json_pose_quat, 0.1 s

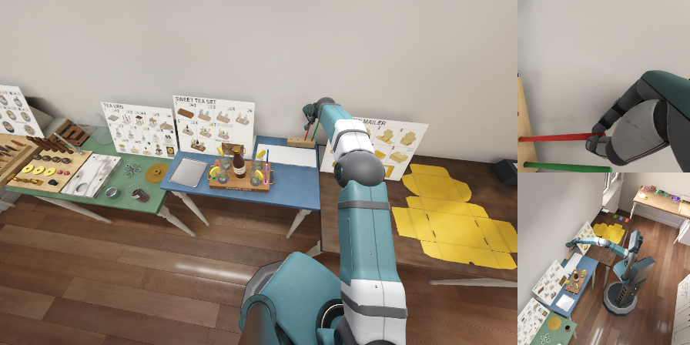R 679 522 183, 41 -11 -91, 37 93 5, 0, tips 15 37 124, 16 55 126, 6 44 68. Base. Head 44 57. Camera -10 222 792, 38 38 -84, 70 -71 0
{"arm": {"position": [0.679, 0.522, 0.183], "rotation": [0.216, 0.189, 0.958, -0.015], "gripper": 0.000, "thumb": [0.015, 0.037, 0.124], "index": [0.016, 0.055, 0.126], "middle": [0.006, 0.044, 0.068]}, "base": [0.000, 0.000, 0.000], "head": [0.775, 1.003]}

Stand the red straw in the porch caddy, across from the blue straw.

{"arm": {"position": [0.679, 0.522, 0.200], "rotation": [0.217, 0.189, 0.958, -0.015], "thumb": [0.016, 0.047, 0.120], "index": [0.018, 0.045, 0.121], "middle": [0.006, 0.044, 0.066]}}
